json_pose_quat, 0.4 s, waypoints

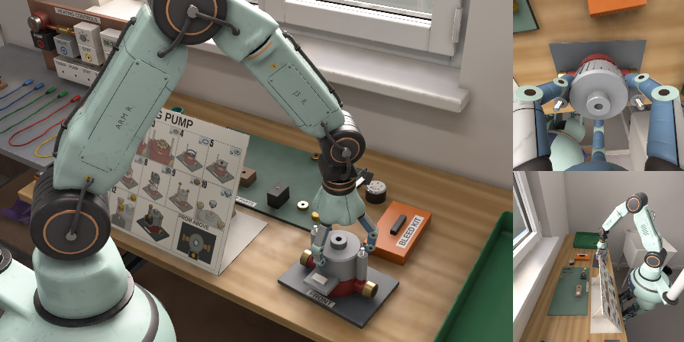R 324 -287 104, 0 0 -100, -59 -81 0, 81, tips 0 -48 146, 43 24 146, -41 24 146. Base. Camera -443 -704 936, 63 50 -59, 57 -82 -7
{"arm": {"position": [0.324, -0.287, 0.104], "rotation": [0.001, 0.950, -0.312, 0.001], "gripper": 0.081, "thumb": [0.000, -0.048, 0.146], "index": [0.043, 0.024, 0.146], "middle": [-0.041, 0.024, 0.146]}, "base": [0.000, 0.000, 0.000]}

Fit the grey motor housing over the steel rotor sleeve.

{"arm": {"position": [0.324, -0.286, 0.119], "rotation": [0.000, 0.950, -0.313, 0.002], "gripper": 0.091, "thumb": [0.000, -0.054, 0.146], "index": [0.048, 0.027, 0.146], "middle": [-0.046, 0.028, 0.146]}}
